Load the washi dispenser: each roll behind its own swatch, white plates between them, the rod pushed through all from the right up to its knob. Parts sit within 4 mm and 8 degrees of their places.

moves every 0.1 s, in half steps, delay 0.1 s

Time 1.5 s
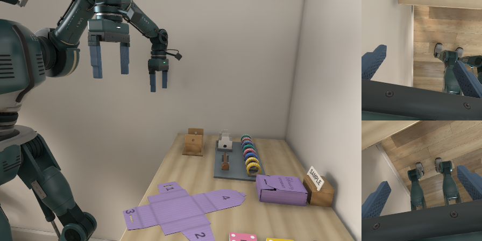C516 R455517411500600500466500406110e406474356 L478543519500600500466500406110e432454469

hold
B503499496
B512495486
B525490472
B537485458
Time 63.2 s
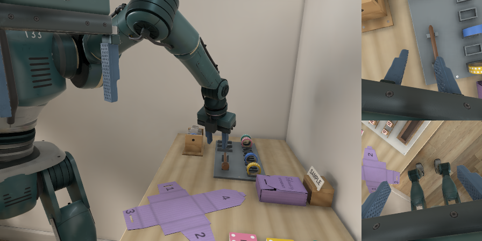C516 R464517320500600500428500431110e395474293 L533578438513590541588509453044e480492367

L517528437508454484500
L512518455506468488500
L508510473504480492500
L505504487502490496500
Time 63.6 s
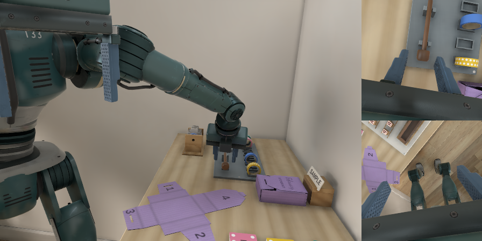C516 R465517320500600500428500431110e395474293 L536583427509587549598502478044e474504362

L502502496
hold
hold
L501506504
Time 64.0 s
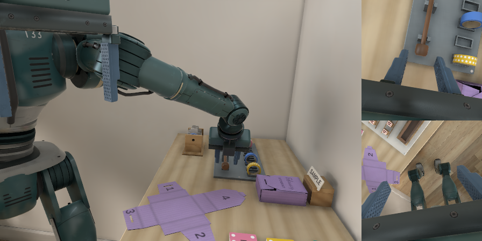C516 R464517320500600500428500431110e395474293 L536584425508586551598501483044e473506362

L500514507e511498505
L502526513
L504532517497500500500
L502530516
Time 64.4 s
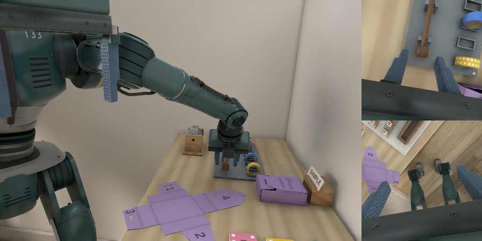C516 R464517320500600500428500431110e395474293 L536587427508586550598501483044e475506363

L501520509
L501510504
hold
hold
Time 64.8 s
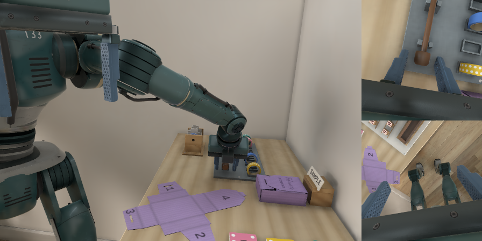C516 R464517320500600500428500431110e395474293 L537591429508587549599501483044e478509364

L500500500500500500460
L499500498500500500460
L499500498500500500460
L500500500500500500467
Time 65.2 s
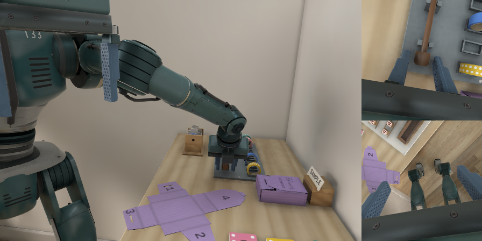C516 R464517320500600500428500431110e395474293 L537591429508587549599501483033e478509364

hold
hold
L500498500
L500492500
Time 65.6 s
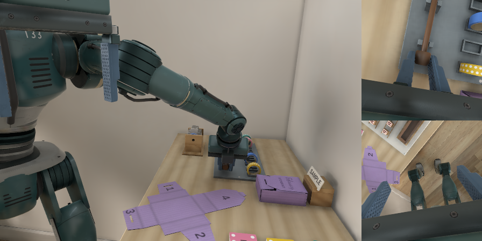C516 R464517320500600500428500431110e395474293 L537591429508587549599501483023e478509364

L498482501
L489472505
L475466513
L452476526e484468492
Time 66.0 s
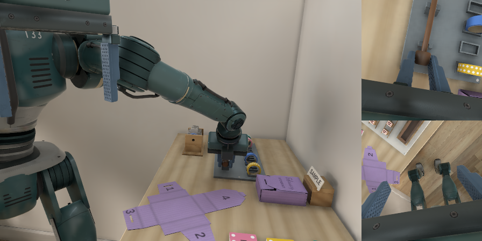C516 R465517320500600500428500431110e395474293 L536588430508587549598501483022e477507363

L432492539e485468493
L422500546503500500500e487474495
L422502546
L433500537
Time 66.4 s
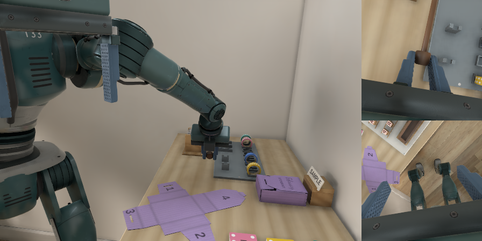C516 R464517320500600500428500431110e395474293 L523585437508586550598501483022e473500362

L446500531
L463500521
L478500513
hold
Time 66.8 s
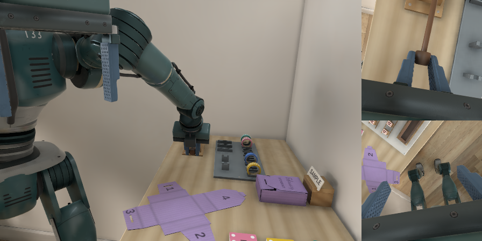C516 R464517320500600500428500431110e395474293 L511585444508586550598501483022e473497362

hold
L500500500
hold
hold
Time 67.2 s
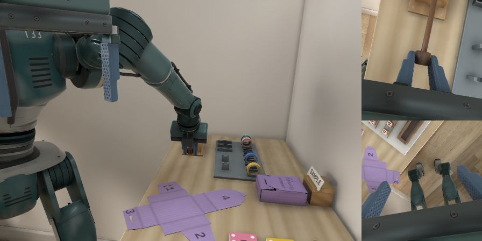C516 R464517320500600500428500431110e395474293 L509585444508586550598501483022e473497362

L500504503502498499500
L497508507
L498506514502500499500
L502502523
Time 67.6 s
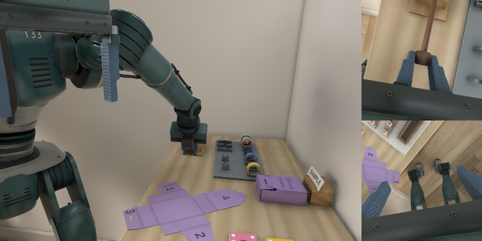C516 R464517320500600500428500431110e395474293 L509586445508586551599501484022e474498362

L506500533
L509500540e539500521
L509500550
L511500561
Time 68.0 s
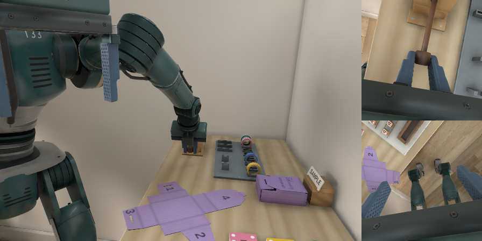C516 R464517320500600500428500431110e395474293 L510586452508585551599500483022e480498366

L512500562
L511498561
L509498547
L507498537
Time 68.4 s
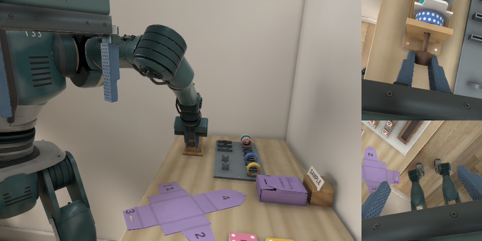C516 R464517320500600500428500431110e395474292 L512586465508585551599500483022e490503373

L506500525
L504500519
L503500510
hold
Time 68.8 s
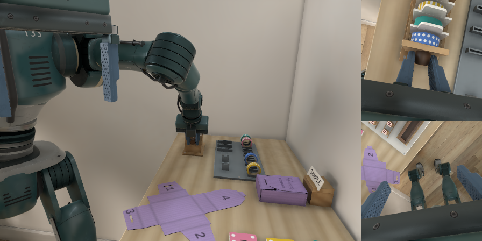C516 R464517319500600500428500431110e395474292 L513586471508586551599500483023e494505377

hold
L502500506
L500500503503500500513
L501500502
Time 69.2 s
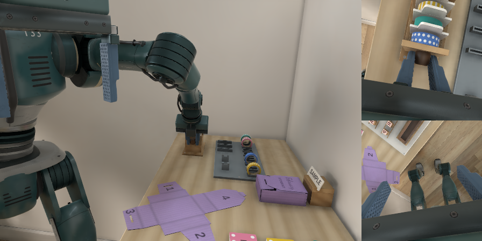C516 R464517319500600500428500431110e395474292 L513586471508586551599500483022e494505377

L500500500502500499520
L503494493
L500484490500500500522
L496468481
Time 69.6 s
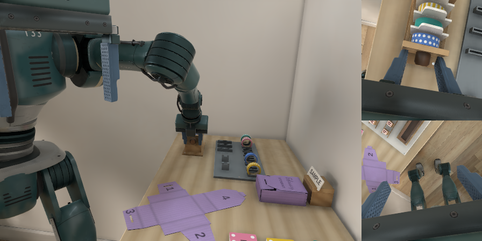C516 R465517320500600500428500431110e395474293 L513585470508585552599500483049e493503376

L493454473500500500531
L494438470
L494428470500498500533
L494430475
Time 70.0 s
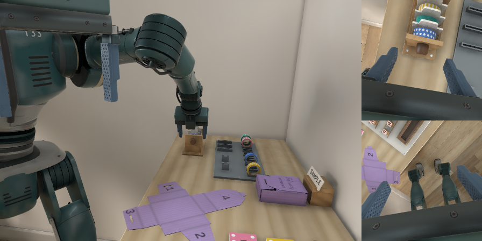C516 R464517320500600500428500431110e395474293 L512575465509585552599500483080e488495372

L496442481500500500521
L498462487
L500476493
L500488497
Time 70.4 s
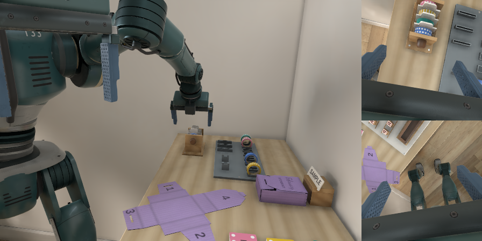C516 R464517320500600500428500431110e395474293 L512563461509585551599500484110e480487368

hold
hold
hold
hold
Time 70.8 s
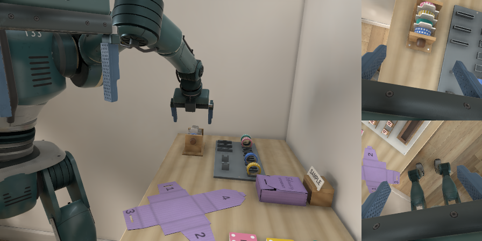C516 R464517320500600500428500431110e395474292 L512561460508585552599500484110e479487368

hold
hold
hold
hold
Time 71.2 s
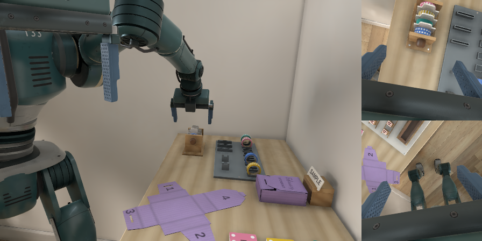C516 R464517320500600500428500431110e395474292 L512561460508585552599500484110e479487368

hold
hold
hold
hold
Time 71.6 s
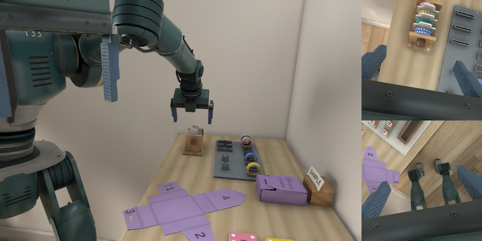C516 R464517320500600500428500431110e395474292 L512561460508585552599500484110e479487368

done
